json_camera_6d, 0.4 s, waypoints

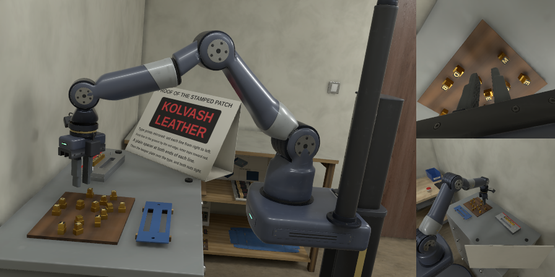R -323 107 951, -11 97 23, 49 -15 86, 21. Base. Camera 1379, 11 -97 -23
{"arm": {"position": [-0.323, 0.107, 0.951], "rotation": [-0.866, -0.211, 0.454, 0.488, -0.151, 0.860], "gripper": 0.021}, "base": [0.000, 0.000, 0.000]}

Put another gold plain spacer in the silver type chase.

{"arm": {"position": [-0.318, 0.129, 0.918], "rotation": [-0.935, -0.181, 0.305, 0.337, -0.184, 0.923], "gripper": 0.021}, "base": [0.000, 0.001, 0.000]}
